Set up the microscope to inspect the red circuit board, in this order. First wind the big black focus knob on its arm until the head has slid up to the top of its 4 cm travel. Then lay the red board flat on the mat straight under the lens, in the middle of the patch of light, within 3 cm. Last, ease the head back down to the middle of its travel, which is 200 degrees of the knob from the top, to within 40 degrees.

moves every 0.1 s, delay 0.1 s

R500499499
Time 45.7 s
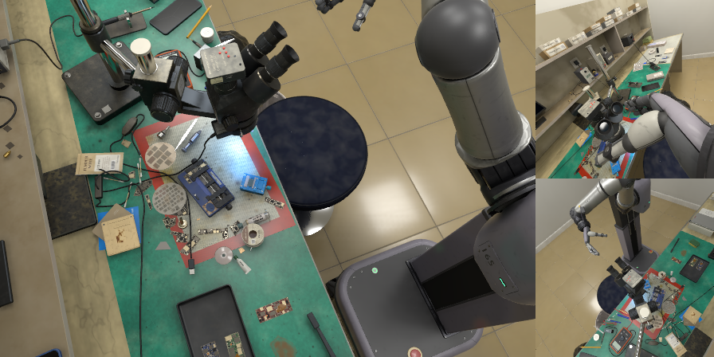C567 R533648394431539439444526579081t513490603i518589604m503590605r489590602e556599338

Rm500499500
Ri498500500m500484499r500491501
Ri496500500m500463488r500464495
Ri496500500m501453468r502446473
Ri497500500m502464463r502457456
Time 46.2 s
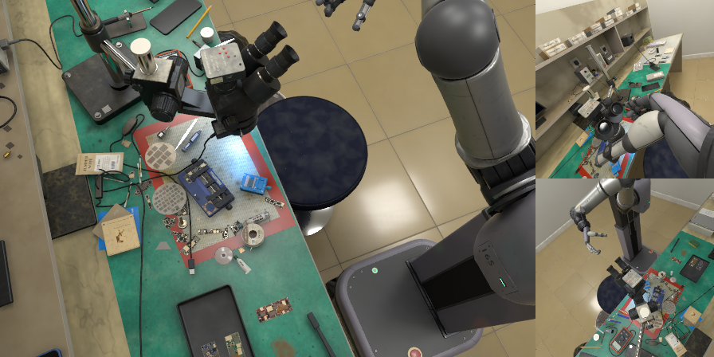C567 R533648394431539439444526579073t513490603i515589604m503562599r489565601e556599338

Rm501484473r502480460
Rm501496488
Rm500499494
Rt500501500m500500496r500500498
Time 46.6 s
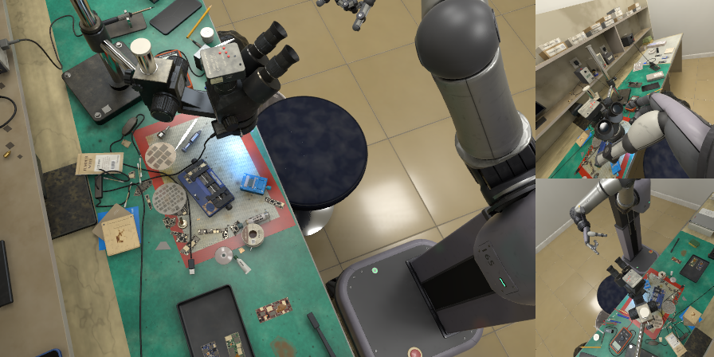C567 R533648394431539439444526579061t513489603i513589604m505537566r491533557e556599338

R501504498503498501500t500502501i500499501m500500497
R502511497507496503500t500512503i500488503m500500498r500500498
R503521495513492505500t500503501i500497501m500500499r500500499
R504530493519488507500t500508502i500496501
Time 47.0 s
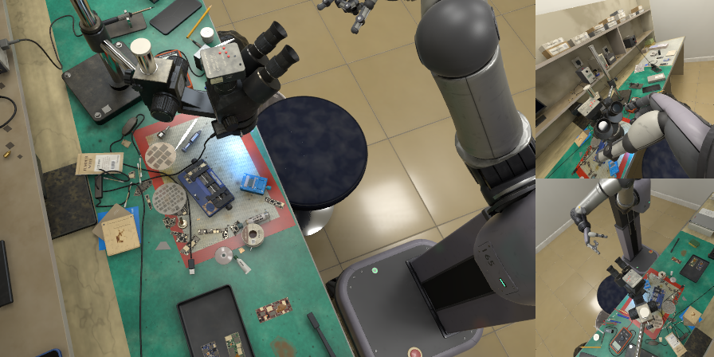C567 R533650394432540439442521578051t513495605i513581606m505537562r491533555e556599339

R504538490524485509500t500497499i500505498
R503542487528484511500m500500501
R501544485530484512500
R500544484531485512500
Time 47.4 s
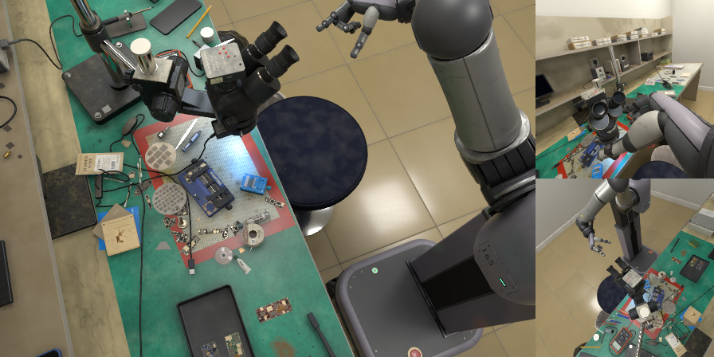C567 R534663391438550440428494569051t513495605i513581606m505537562r491533555e557601346

R497544482532486512500
R494544481533487513500
R491543478534488513500
R488542477535489512500
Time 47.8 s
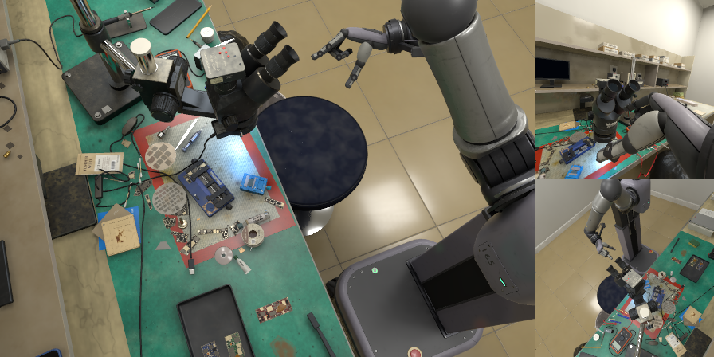C567 R533678386438561450422461548053t513494604i513581606m505537563r491533555e556605356

R484540475536490511500
R480539474538491511500
R475538472539492510500
R471537471541493508500
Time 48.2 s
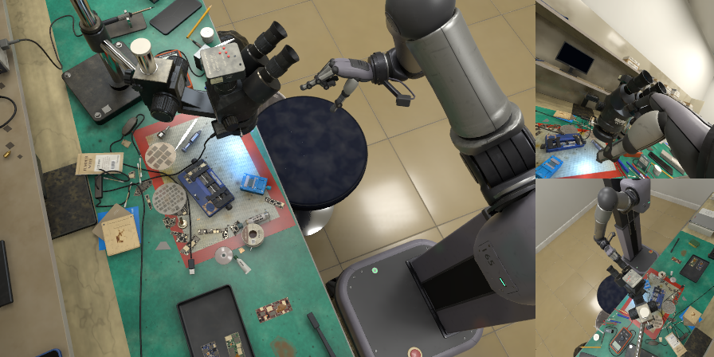C567 R527692378434569470425436517053t513494604i513581606m505537563r491533555e553612364

R466535469543493505500
R462533468544494503500
R457530467545495499500
R454527467545496496500
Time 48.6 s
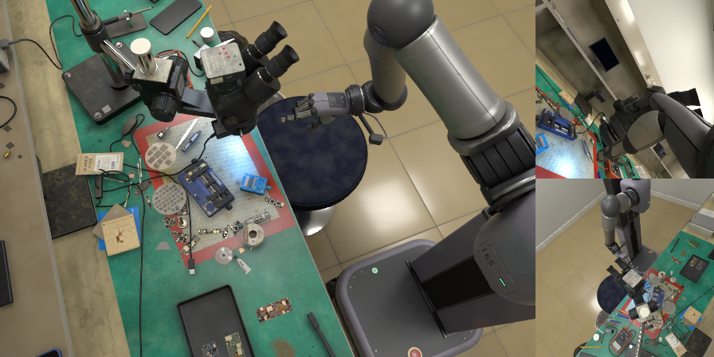C567 R515705369430572500430432479053t513494604i513581606m505537563r491533555e548618364

R451524467545495491500
R450521467544495486500
R449517468541493481500
R450513470539492478500
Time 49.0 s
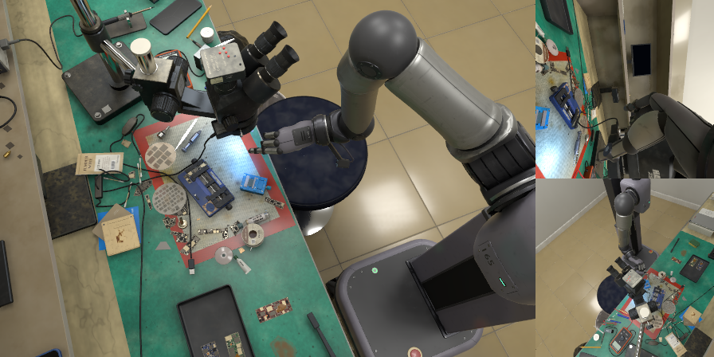C567 R499713360437570533426460446053t513494604i513581606m505537563r491533555e541618351

R451508474535491475500e498491425
R454504478533490474500e503495433
R458500483531489472500e506498447
R462496487531488471500e505502461
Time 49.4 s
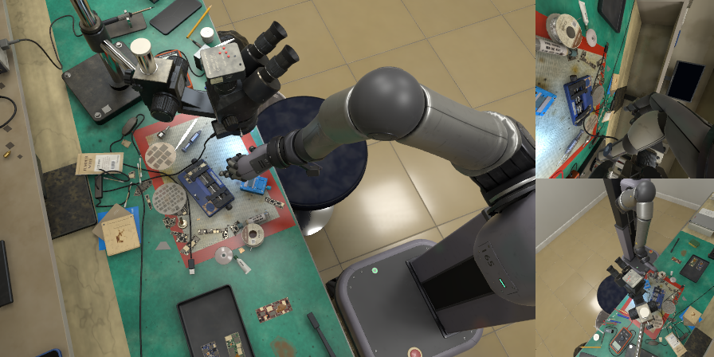C567 R483716353451567556429506430053t513494604i513581606m505537563r491533555e539615326

R465492493532488471500e502503477
R467488498533487472500
R470485503533486473500
R472482508534485473500
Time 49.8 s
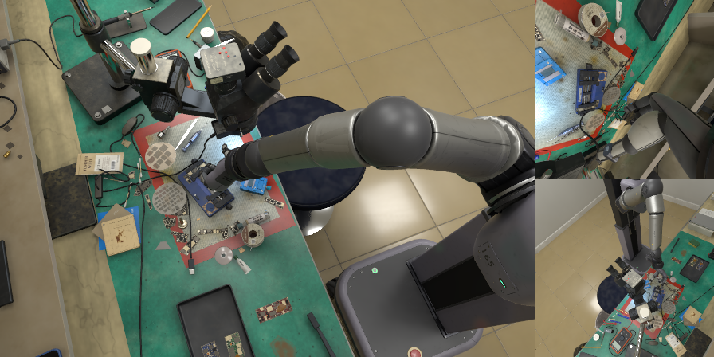C567 R471714351462557573449553432053t513494604i513581606m505537563r491533555e540616316

R474478512533484473500
R476476515532482472500
R478474516530481471500
R480473517528480469500
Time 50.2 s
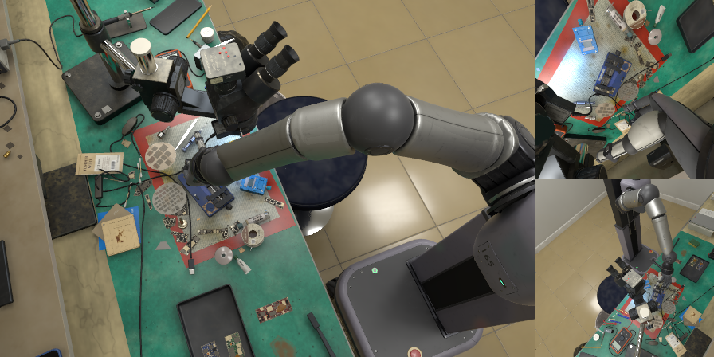C567 R462706355462539584484586453053t513494604i513581606m505537563r491533555e536619323

R482473518525479469500
R484473518522479468500
R488476517518482471500
R492481513514485476500
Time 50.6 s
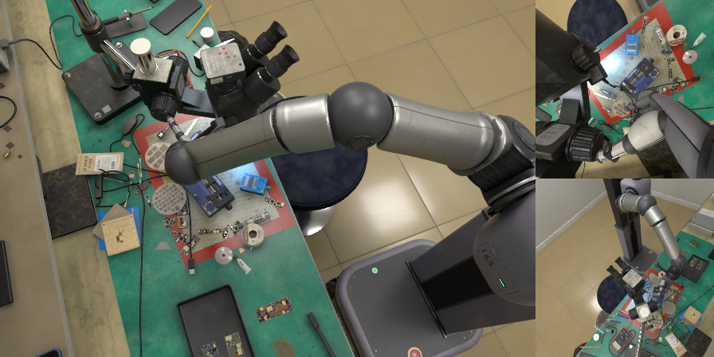C567 R455697361454530584525595480053t513494604i513581606m505537563r491533555e532626328

R496487508509490484500
R498493504
R500496501
hold
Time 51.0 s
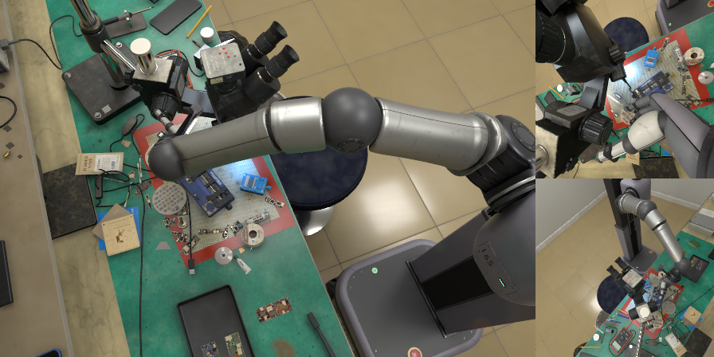C567 R453693363450530581543590493053t513494604i513581606m505537563r491533555e530631329

hold
hold
hold
R502498499
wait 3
